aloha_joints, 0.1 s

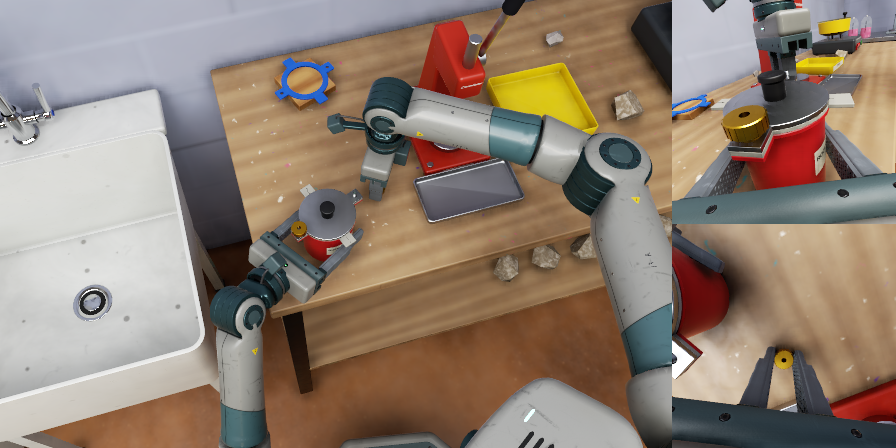R joints 83 9 -86 78 -98 91 1, 654 25 18, 0 0 -100, 93 -38 0, 25. L joints 3 9 2 129 -127 67 -31, 577 116 43, 69 -67 -25, -70 -72 0, 89. Torso joints 698. Base. Camera 75 168 1055, 44 -5 -90, -9 -100 1
[0.044, 0.151, 0.042, 2.254, -2.212, 1.167, -0.545, 0.69, 1.441, 0.161, -1.509, 1.360, -1.713, 1.582, 0.011, 0.19, 0.698, 0.000, 0.000, 0.000]

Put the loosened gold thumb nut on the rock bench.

[0.046, 0.151, 0.041, 2.256, -2.215, 1.172, -0.539, 0.62, 1.437, 0.160, -1.512, 1.357, -1.717, 1.578, 0.012, 0.00, 0.698, 0.000, 0.000, 0.000]
